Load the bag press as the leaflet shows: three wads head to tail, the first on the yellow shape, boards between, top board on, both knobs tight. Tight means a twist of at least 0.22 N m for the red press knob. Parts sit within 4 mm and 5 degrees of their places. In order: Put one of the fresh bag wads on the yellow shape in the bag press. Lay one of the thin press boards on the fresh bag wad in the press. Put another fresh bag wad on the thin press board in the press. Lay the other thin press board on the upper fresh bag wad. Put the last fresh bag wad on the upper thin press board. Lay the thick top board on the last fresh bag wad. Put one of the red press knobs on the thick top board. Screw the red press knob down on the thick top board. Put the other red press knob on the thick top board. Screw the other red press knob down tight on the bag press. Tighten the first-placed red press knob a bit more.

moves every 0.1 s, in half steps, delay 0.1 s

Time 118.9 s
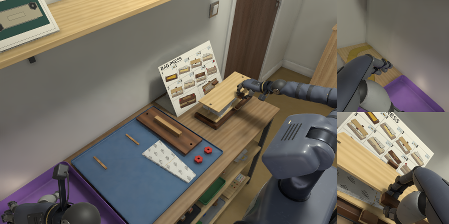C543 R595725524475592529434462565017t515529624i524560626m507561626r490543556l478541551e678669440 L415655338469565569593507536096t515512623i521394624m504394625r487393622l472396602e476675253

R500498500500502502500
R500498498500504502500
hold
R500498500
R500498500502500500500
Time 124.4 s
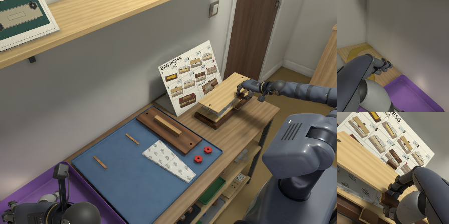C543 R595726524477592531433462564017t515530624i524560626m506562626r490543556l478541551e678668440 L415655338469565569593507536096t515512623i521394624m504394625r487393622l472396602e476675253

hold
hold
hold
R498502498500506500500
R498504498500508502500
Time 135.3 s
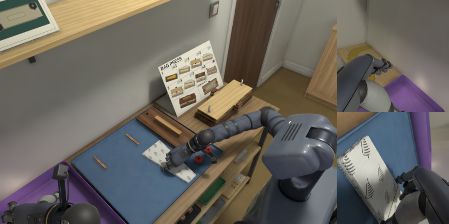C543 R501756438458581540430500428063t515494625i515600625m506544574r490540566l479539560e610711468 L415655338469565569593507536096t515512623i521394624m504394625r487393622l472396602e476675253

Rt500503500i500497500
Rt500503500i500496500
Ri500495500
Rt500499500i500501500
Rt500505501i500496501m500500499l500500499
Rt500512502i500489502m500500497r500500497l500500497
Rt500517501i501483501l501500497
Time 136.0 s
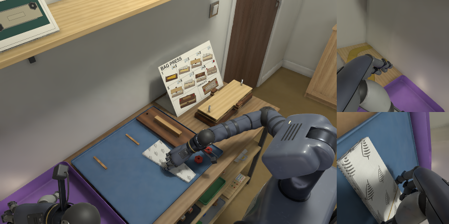C543 R501756438458581540430500428058t515497625i515596625m506544574r490540566l479539560e610711468 L415655338469565569593507536096t515512623i521394624m504394625r487393622l472396602e476675253

Rm500500497r500500497
R500492500m500500497r500500497l501501497
R500478500i500486501m500500497
R500456500m500500497r500500497
R500432500t500514500i500486500m500500497r500500497l500500498
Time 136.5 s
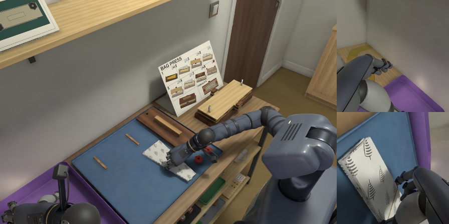C543 R501754438458581540430500428053t515500625i516592626m506544570r491540562l479539555e610710468 L415655338469565569593507536096t515512623i521394624m504394625r487393622l472396602e476675253

R500418498
R500414498i501486500m500500497r499501497l500500498
R500424500t500516500i501485500m500500497l500501498e493460512
R500444500
R500466500t500516500m500501498r500501499l500501499
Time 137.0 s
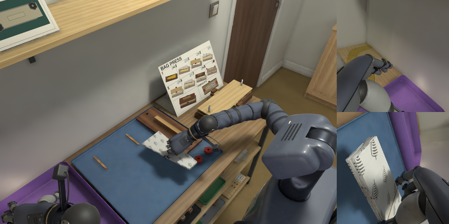C543 R501734438458581540430500428051t516501625i515591626m506544565r490540558l479540552e608700471 L415655338469565569593507536096t515512623i521394624m504394625r487393622l472396602e476675253

hold
hold
Ri500485500r500502499l500501500
hold
R509498510500504502500
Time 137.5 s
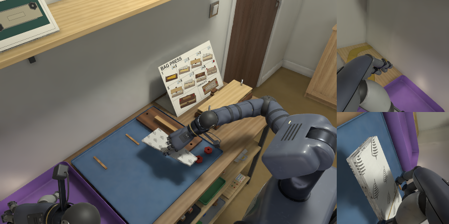C543 R501728438458581540430500428050t516502625i516590626m506545563r490541556l478541551e607698472 L415655338469565569593507536096t515512623i521394624m504394625r487393622l472396602e476675253

R522494527500512502500
R537490546500522500500
R548488561500530500500
R554484571500534500500
R558484573500534500500
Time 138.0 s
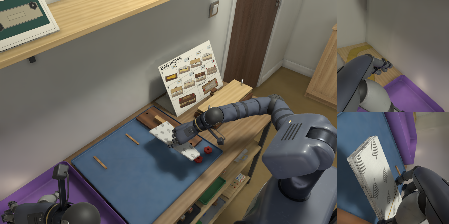C543 R509727448464581546420499440050t516502625i515590626m506545563r490543556l478542551e617697472 L415655338469565569593507536096t515512623i521394624m504394625r487393622l472396602e476675253

R558484575500534498500
R557484577500536498500
R557484577500536500500
R558486575502536500500
R558486575502536500500
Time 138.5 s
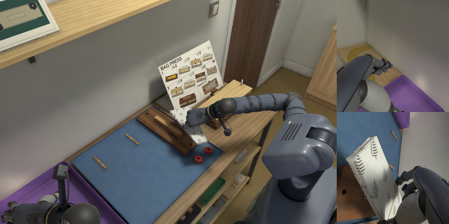C543 R525722470482582555405499470050t516503625i515590626m506545563r490543556l478542551e634692470 L415655338469565569593507536096t515512623i521394624m504394625r487393622l472396602e476675253

R556488575500534500500e539478488
R557492577500534498500e535480488
R557494579500536500500e533482488
R557498577500536500500
R557498577502536500500
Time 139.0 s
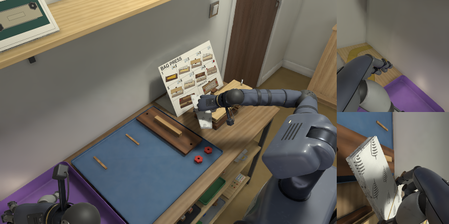C543 R542720491502582558400499504050t516503625i515590626m506545563r490543556l478542551e645686467 L415655338469565569593507536096t515512623i521394624m504394625r487393622l472396602e476675253

R557502577502536500500
R559504577500534500500
R557504577500534498500
R557504579500536498500
R557504579500536500500
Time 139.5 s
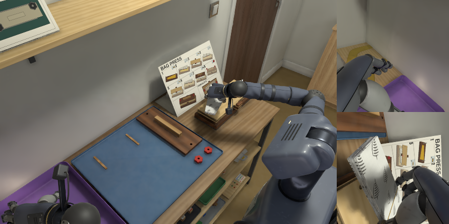C543 R558720511519582555406499534050t516503625i515590626m506545563r490543556l478542551e650684464 L415655338469565569593507536096t515512623i521394624m504394625r487393622l472396602e476675253

R559506577502536500500
R554516573502534500500
R548526567502530500500
R537534550500522500500
R517538523
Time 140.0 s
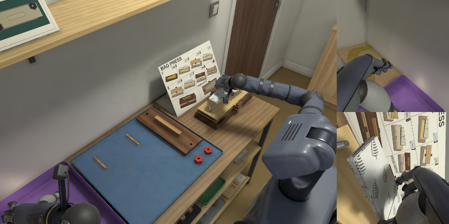C543 R574723532536582545423499563050t516503625i515590626m506545563r490543556l478542551e649686465 L415655338469565569593507536096t515512623i521394624m504394625r487393622l472396602e476675253

R502530504
hold
R498502498502500500500
hold
hold
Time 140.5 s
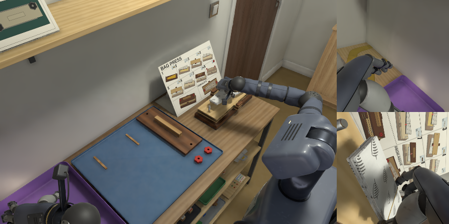C543 R577730536539582543427499569050t516503625i515590626m506545563r490543556l478542551e649687465 L415655338469565569593507536096t515512623i521394624m504394625r487393622l472396602e476675253

R502512500
R502528500
R502532502
R500530500
R500516500500498500500
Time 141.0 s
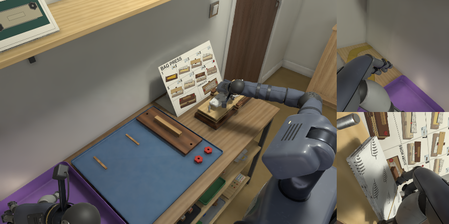C543 R578735537539581543427499569050t516503625i515590626m506545563r490543556l478542551e649688465 L415655338469565569593507536096t515512623i521394624m504394625r487393622l472396602e476675253

R502504500
hold
hold
R498500496500502500500
R496502494
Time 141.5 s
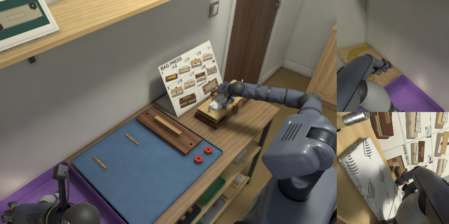C543 R578738537539581543427499568050t515503625i515590626m506545563r490543556l478542551e649688465 L415655338469565569593507536096t515512623i521394624m504394625r487393622l472396602e476675253

hold
R498500498
hold
hold
Rt500511500i501489500
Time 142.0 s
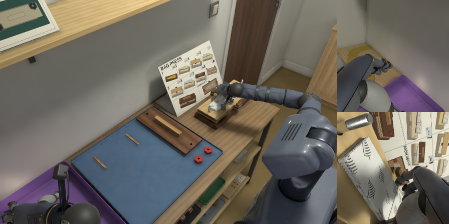C543 R577738536539581543427499569051t515502625i515590626m506545563r490543556l478542551e648689465 L415655338469565569593507536096t515512623i521394624m504394625r487393622l472396602e476675253

Rt500504500i500496500
Rt500499500i500501500
Rt500498500i500502500
Rt500497500i500503500
Rt500497500i500504500
Rt500492499i500509499m500499505r500498504l501498502
Rt500493500m500499506r500499504l500499502
Rm500500507r500498507l501498505
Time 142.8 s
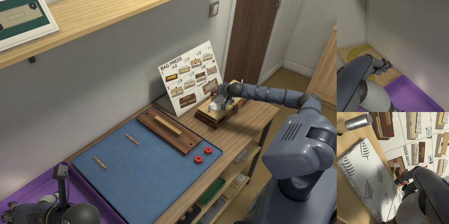C543 R577738536539581543427499569060t515496624i515597625m506545564r490543556l478542552e648689465 L415655338469565569593507536096t515512623i521394624m504394625r487393622l472396602e476675253

Rm500500506l500499504
Rm500500505r500500504
Rr500500502l500500502
Rm500500502r500500502
Rl500500502
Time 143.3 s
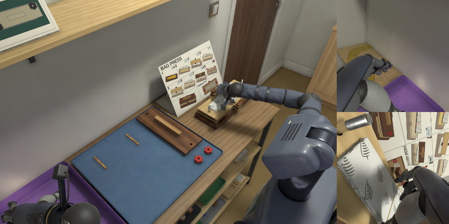C543 R577738536539581543427499569067t515491624i515602625m506544573r490541564l478540557e648689465 L415655338469565569593507536096t515512623i521394624m504394625r487393622l472396602e476675253

Rr500500502
hold
Rl501500501
hold
hold
Rr500499500
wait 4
R500496500
R500478500
R500458498
R498440494
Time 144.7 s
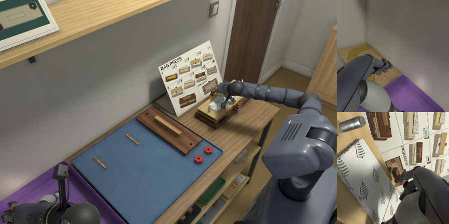C543 R577735536539582543427499569067t515491624i515602625m506544574r490540566l479539559e649688465 L415655338469565569593507536096t515512623i521394624m504394625r487393622l472396602e476675253

R494430492e500484502
R494442494e494486504
R496460496e498490502
R498482498
R500494500
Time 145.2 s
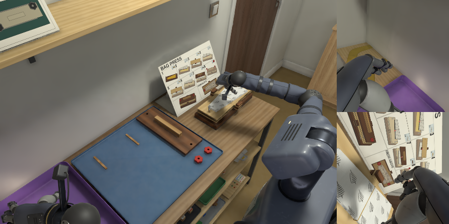C543 R576721534539582543427499569067t515491624i515602625m506544574r490540566l479539559e648685465 L415655338469565569593507536096t515512623i521394624m504394625r487393622l472396602e476675253

hold
hold
R498522500
R498546500
R498554502
R500552504
